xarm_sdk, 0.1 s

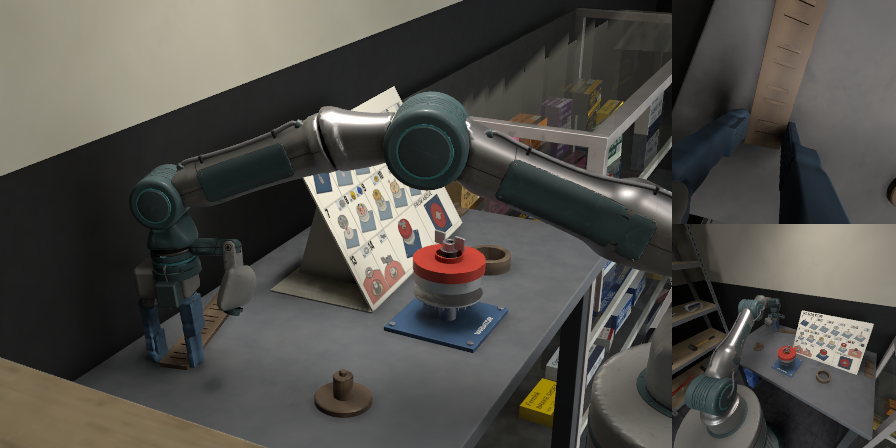R 617 414 13, -8 -5 -100, -85 -51 10, 43. Base. Camera -420 1112 719, 67 -64 -38, -70 -72 -1
arm.set_servo_cartesian([617.2, 413.6, 12.9, 174.4, 0.0, -58.8])
arm.set_gripper_position(407)
base.move(0.0, 0.0, 0.0)

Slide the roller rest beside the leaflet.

arm.set_servo_cartesian([627.2, 400.0, 13.3, 174.3, 0.0, -60.3])
arm.set_gripper_position(381)
